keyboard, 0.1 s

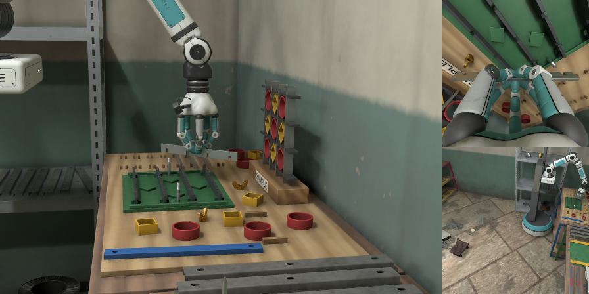R -56 311 1415, 1 100 -1, -12 1 99, 5, tips 0 -14 145, 12 -5 145, 6 11 144, -3 4 141, -12 -3 144. Base. Camera 414, 0 21 98, 100 -1 0

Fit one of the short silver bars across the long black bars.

> a5 s19 q4 x5
